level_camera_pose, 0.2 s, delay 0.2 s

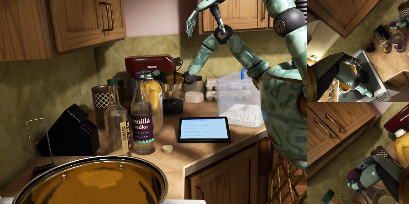R -70 199 1168, -92 -3 -39, -39 0 92, 31, tips 13 14 104, 17 58 106, 3 58 105. L 152 34 859, 0 100 0, 100 0 4, 81, tips 13 10 103, 18 -89 104, 3 -89 105. Camera 1448, -2 26 97, 100 7 0
R483550542408497461461500592031t500500500i500500500m500500500 L538509465500600500600500504081t500500500i500500500m500500500

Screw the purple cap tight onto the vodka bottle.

R483550542402497479479500598016t499506500i500495499m500498499
